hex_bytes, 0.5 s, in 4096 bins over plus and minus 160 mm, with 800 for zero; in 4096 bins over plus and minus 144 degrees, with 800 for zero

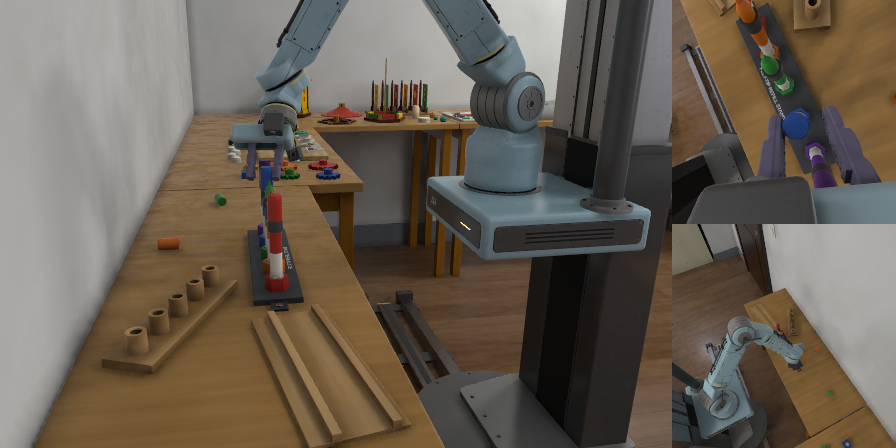R -108 219 972, -5 78 -63, -100 0 9, 33. Base. Camera 361, 0 30 95, 100 0 0

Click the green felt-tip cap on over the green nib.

79F84651F7EB7C57D68AA800800800
